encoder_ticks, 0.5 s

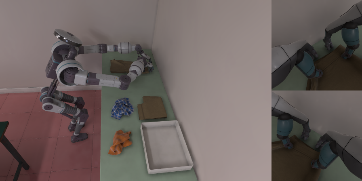R joints 107 20 -78 67 49 -60 63, 989 1 24, 2 21 -98, 99 -12 0, 57, tips 22 19 153, 30 97 155, 6 97 155. L joints 104 20 -62 47 78 -57 -6, 1023 104 23, -9 -18 -98, -89 46 -1, 58, tips 21 -18 154, 30 -97 155, 6 -97 154. Torso joints 347. Base. Camera 30 -1538 1371, 34 64 -69, 91 -42 6
3270,2277,1160,2815,2600,1362,2768,57,22,19,153,30,97,155,6,97,155,3233,2280,1346,2583,2936,1400,1980,58,21,-18,154,30,-97,155,6,-97,154,347,0,0,2048

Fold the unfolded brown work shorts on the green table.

3266,2273,1160,2806,2598,1367,2766,57,20,19,153,30,97,155,6,98,155,3231,2275,1347,2573,2939,1403,1973,56,22,-20,154,30,-97,155,6,-97,155,347,0,0,2048
